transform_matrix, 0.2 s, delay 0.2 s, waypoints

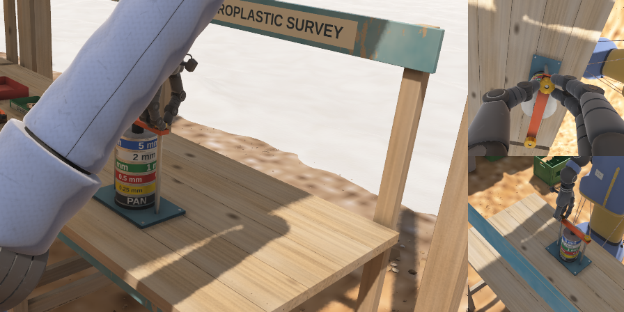R 659 57 259, 0 0 -100, -99 -12 0, 19, tips 0 -22 175, 15 18 178, -15 20 178. Base. Camera -196 -837 652, 74 57 -36, 64 -76 9
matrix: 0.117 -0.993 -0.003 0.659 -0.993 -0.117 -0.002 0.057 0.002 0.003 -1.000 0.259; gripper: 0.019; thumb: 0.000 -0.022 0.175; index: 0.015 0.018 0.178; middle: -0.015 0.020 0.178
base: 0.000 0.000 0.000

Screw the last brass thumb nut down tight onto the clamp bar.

matrix: -0.595 -0.804 0.001 0.661 -0.804 0.595 0.002 0.058 -0.003 0.001 -1.000 0.260; gripper: 0.004; thumb: 0.000 0.001 0.165; index: 0.015 -0.001 0.169; middle: -0.015 -0.004 0.168
base: 0.000 -0.001 0.000
